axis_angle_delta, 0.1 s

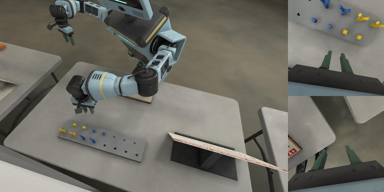R 400 -390 184, 0 -1 -100, 16 -99 1, 59. L 598 166 101, 0 1 -100, 60 -80 0, 28. Base. Camera 696 654 788, -46 -41 -79, -72 70 6

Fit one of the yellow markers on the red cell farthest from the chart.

right position: 0.0 0.0 0.0
left position: 4.6 1.8 -2.3; rotation: 0.05 -0.14 -0.99 5.1
base: 0.0 0.0 0.0
